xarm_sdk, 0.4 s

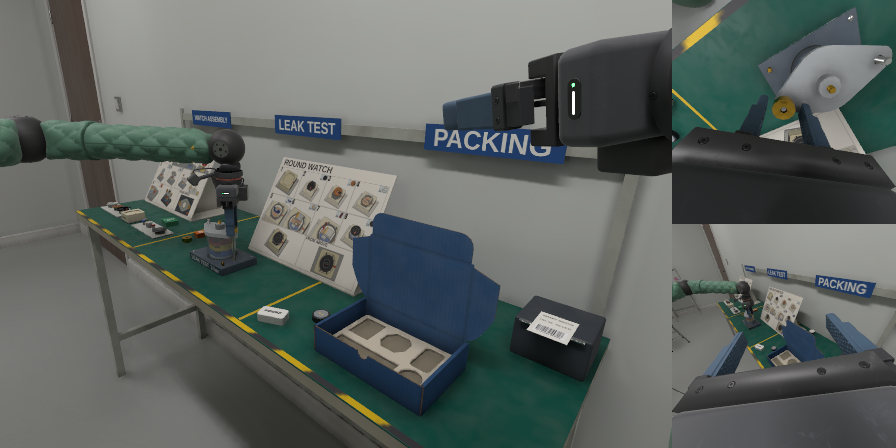R 581 -453 436, 58 81 -11, 81 -56 15, 110. L 760 288 113, -1 0 -100, 66 75 0, 44. Base. Camera 255 -556 438, 69 65 -31, 69 -73 1
right.set_servo_cartesian([581.5, -452.5, 435.9, 125.5, -79.5, 109.3])
right.set_gripper_position(850)
left.set_servo_cartesian([760.3, 287.9, 113.3, -179.8, -0.6, 139.0])
left.set_gripper_position(340)
base.move(0.0, 0.0, 0.0)

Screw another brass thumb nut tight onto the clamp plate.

right.set_servo_cartesian([580.9, -452.6, 436.1, 125.0, -79.5, 109.7])
left.set_servo_cartesian([760.1, 288.3, 123.5, -179.9, -0.7, 139.4])
